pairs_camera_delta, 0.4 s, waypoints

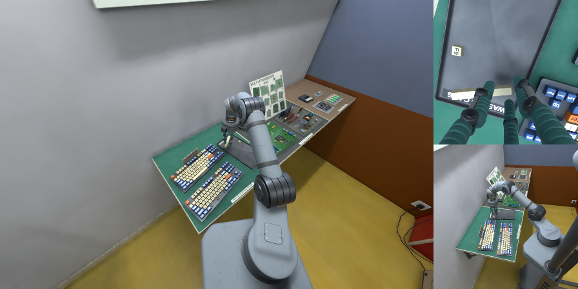R 81 -14 996, 0 66 75, 31 72 -63, 34. Base. Camera 790, 0 -67 -74

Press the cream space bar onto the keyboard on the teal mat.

position x=+2 y=-26 z=+49 rotation rx=+1.1 ry=+4.2 rz=+4.7 | base forward=+0 left=+0 turn_left=+0.0
